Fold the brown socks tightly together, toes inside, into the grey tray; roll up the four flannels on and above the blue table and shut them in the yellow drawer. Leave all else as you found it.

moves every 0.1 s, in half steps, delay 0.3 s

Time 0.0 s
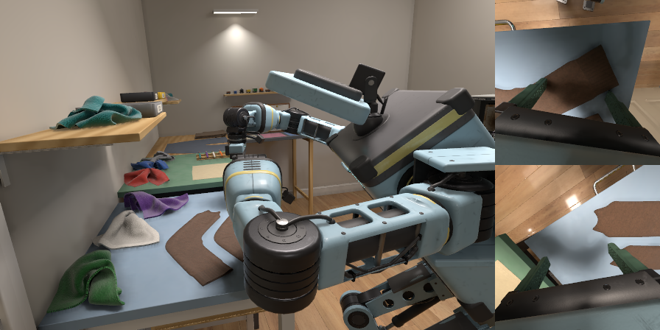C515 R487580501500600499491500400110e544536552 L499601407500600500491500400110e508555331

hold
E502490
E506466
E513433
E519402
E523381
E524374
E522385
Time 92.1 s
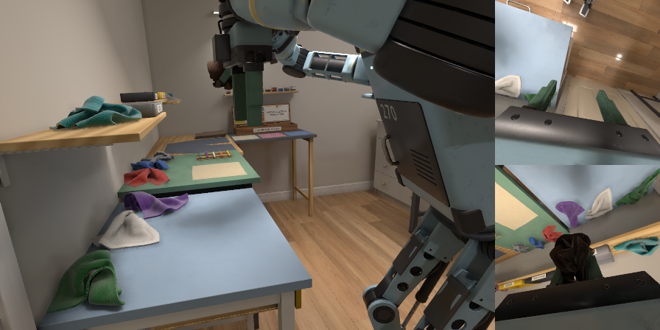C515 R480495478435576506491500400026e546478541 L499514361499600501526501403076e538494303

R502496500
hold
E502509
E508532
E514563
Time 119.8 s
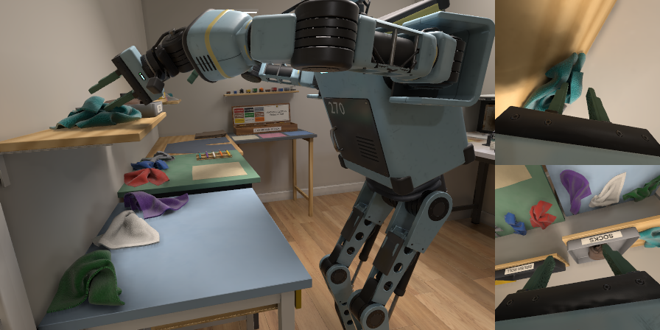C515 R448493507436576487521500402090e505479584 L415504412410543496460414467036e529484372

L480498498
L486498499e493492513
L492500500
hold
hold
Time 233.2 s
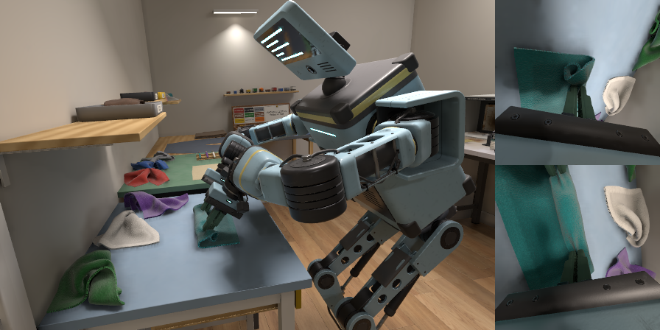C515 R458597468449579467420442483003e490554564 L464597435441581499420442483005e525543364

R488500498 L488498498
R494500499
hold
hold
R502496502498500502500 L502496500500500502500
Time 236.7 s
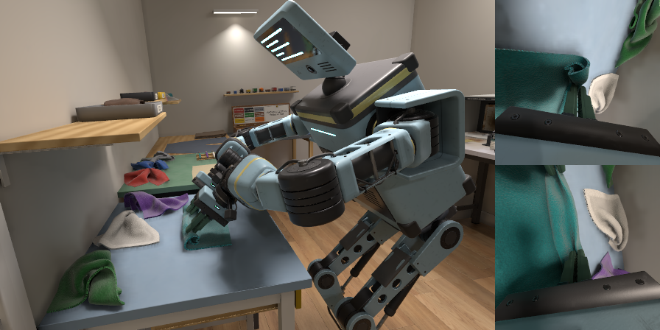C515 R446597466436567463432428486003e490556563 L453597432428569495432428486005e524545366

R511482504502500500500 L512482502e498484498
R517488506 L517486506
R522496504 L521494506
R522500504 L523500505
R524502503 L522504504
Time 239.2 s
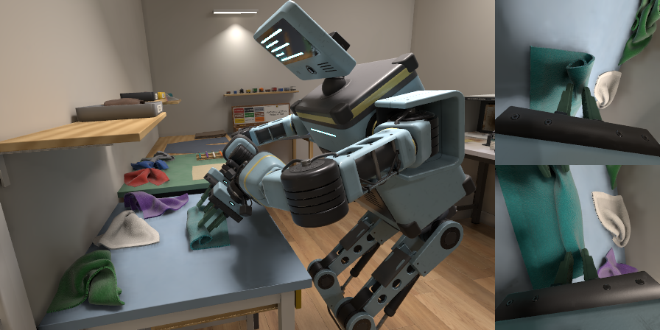C515 R456594468437569464431429486022e491555565 L463595435429570496431429486022e525544364

R502486500506500473505 L500486500506500473505
R496486497507500469500 L494486499507500469500e493470505
R492488498507500467500 L492488498507500469503
R488488498507500467500 L490488498507500469500
R486490497507500469505 L488490498507500469500
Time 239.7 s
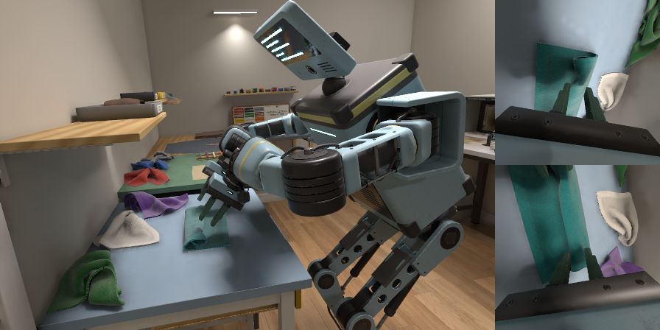C515 R458589468452582468418446483028e488549563 L465590435445584499418446483027e524538364

R486492497505500468500 L486492497507500469500
R486494499505500468500 L486496497507500469504
R486498497507500469500 L486498497507500469500
R486502497507500469504 L486502497507500469500
R486504497507500469500 L486504497507500469500
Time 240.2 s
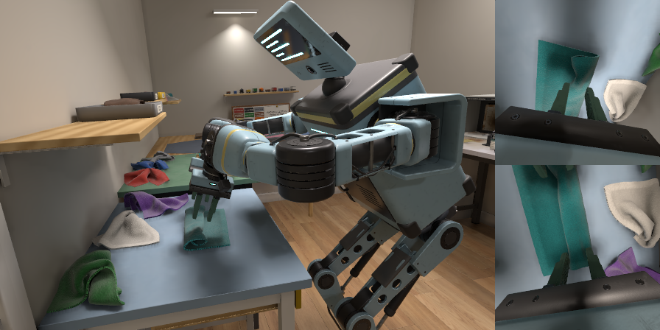C515 R455587468477593472406471481033e486545559 L462587434469595504406471481034e522535367

R484506497506500471500 L484506497507500469505
R482506496506500471500 L482508496506500471500
R482508496506500471503 L482508496506500473500
R486508497505500477500 L486508497505500477500
R492506498503500484500 L490508498503500484500
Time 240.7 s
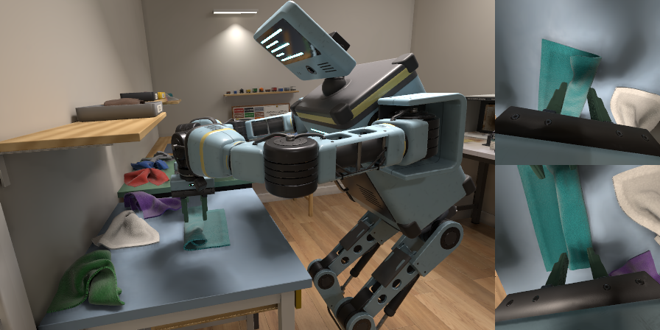C515 R451588467505597478402501480037e484544549 L458588433499599511402501480039e517536375

R496502499
hold
L500500500500500500500
hold
hold
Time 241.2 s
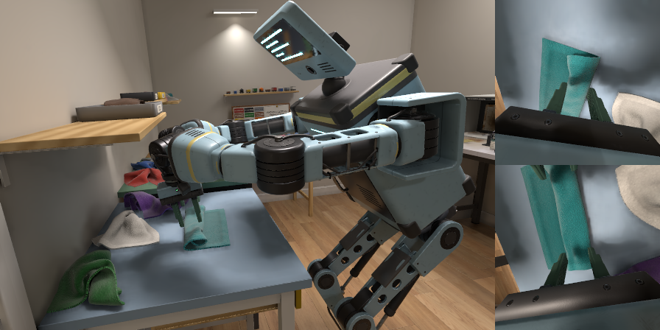C515 R449589466521596481404517480040e483544539 L455589433514598514403517480039e513537385

R496506497 L496504497
R495510495 L493508492
R493518492 L492516490500498502500e500496498
R491522492 L491520492e500502500
R495524495 L493522492
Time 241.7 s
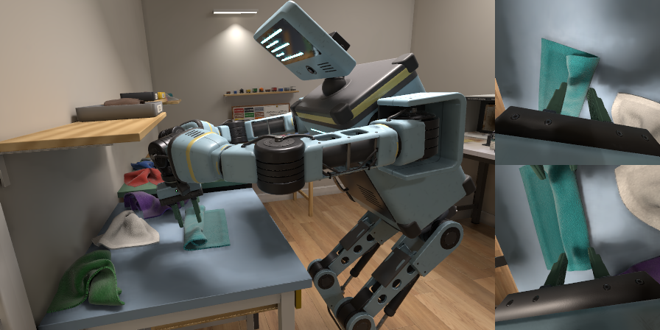C515 R448590466520596481403517480040e483544538 L455590433514598514403517480039e513537385

R496526497500500502500 L497528495
R498528498 L498526500498500502500
R502526500 L502526500
R504522501 L502522500500500500500
R502514500 L502514500
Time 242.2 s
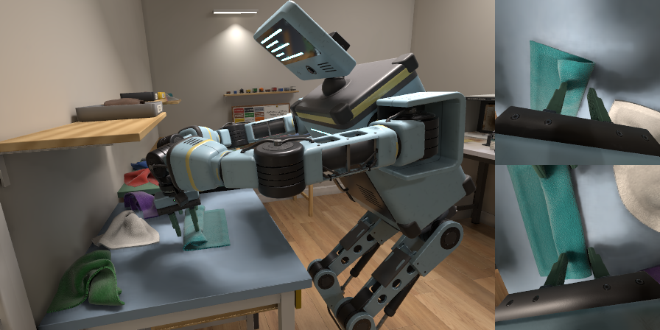C515 R447596464520596481403516480040e483546536 L453596431513598514403516479039e513539385

R500508500500500500497 L502506502
R500502500
hold
hold
hold
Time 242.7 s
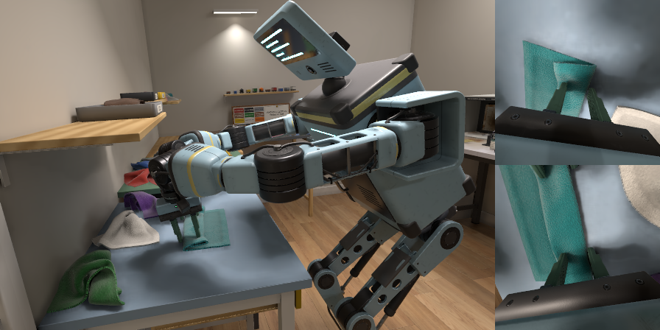C515 R447600464520596481403516480037e484548536 L454600431513598513403516479039e513542385

hold
R500502500 L500502500
hold
R500504500 L500504500
R500504500
R502504498 L500504500
hold
R502504500500500500490 L502504500500500500491
R504504501500500500490 L504502501
R506502501500500500490 L506502501500500500488
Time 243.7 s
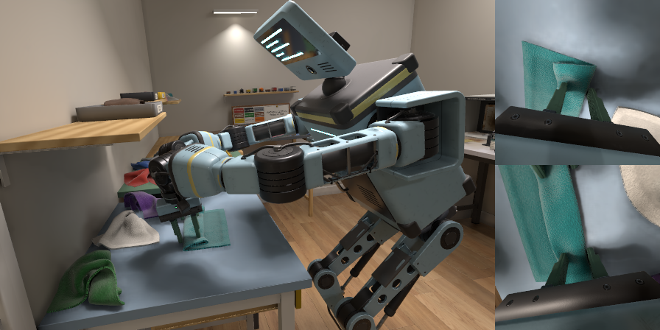C515 R447601464520596481403516480037e484549536 L454601431513598513403516479039e513542385

R506504501 L506502501
R506504501500500500490 L506502501500500500490
R506504501500500500490 L506502499500500500490
R505504503500500500493 L506504499500500500493
R505504503502500500493 L506504499500498500493
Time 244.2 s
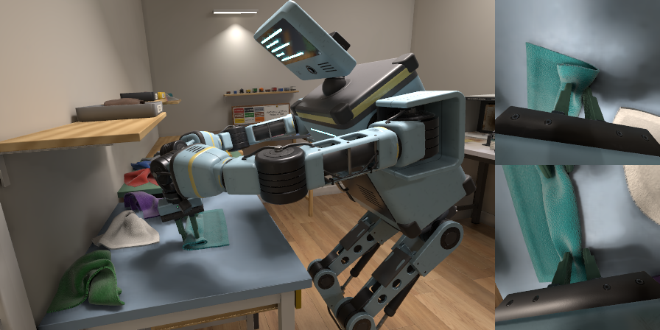C515 R449601464520596481403516480023e484549537 L455601431513598513403516480023e514542385

R505506503502502500495 L508504502500500500495
R505504503500500500495 L508504500498500500495
R505504503500500500495
hold
R500506502
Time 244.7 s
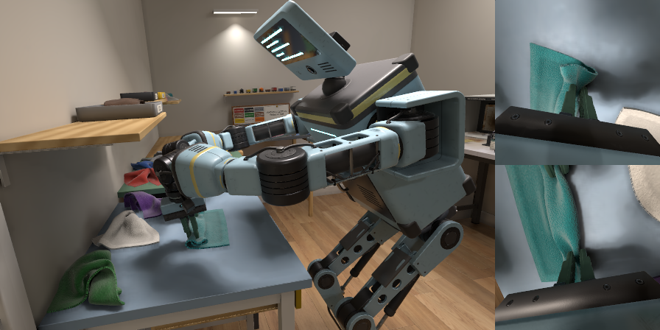C515 R450600464519596481403516480010e484549538 L457600432513598514403515480009e514542383

R500506502
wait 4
R500500502499500504500 L502500498499500504500
R499494504498500510500 L504494499498500512500
R501488504498500518500 L504488499496500518500
R501484504497500524500 L506484499496502522500
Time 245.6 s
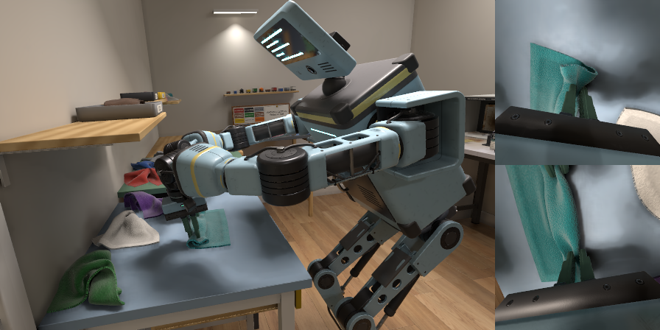C515 R451600465519596481403515480010e484549540 L457600432512598513403515479009e515542382

R503482505495500525500 L508482500495500523500
R507484504495500523500 L510484500495500525500
R509486504495500523500 L510486500495500525500
R511488504495500525500 L512488500495500525500
R513490505495500525500 L514490501495500525500
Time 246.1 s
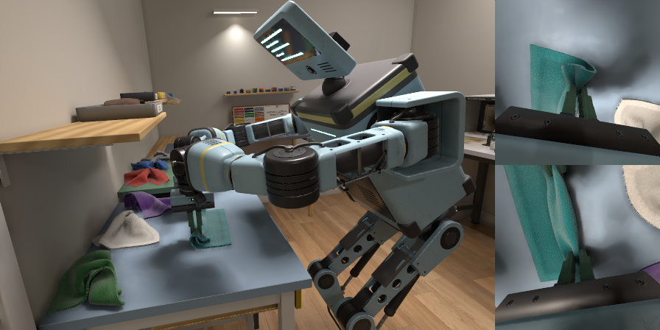C515 R452597465503597478402498479010e484548547 L459597432496599510402498480008e518540375

R515492505497500526500 L516492501495500523500e516488475
R517494506497502526500 L518492502495500523500
R519496506495502525500 L518492502493498525500
R519496506495500525500 L520496502493498525500
R519496506497500526500 L520498502493500525500
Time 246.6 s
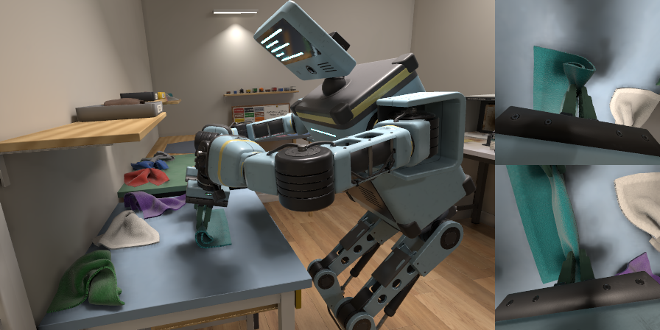C515 R455594466481594473405475480010e486548556 L462594433473596506405474481007e522538367

R520500504497500526500 L520502502495500525500
R519504506495500523500 L520504502495500523500
R521508506495500523500 L522506503495500523500
R521510506497500526500 L522510504493500525500
R519514506497502526500 L520514502493498525500
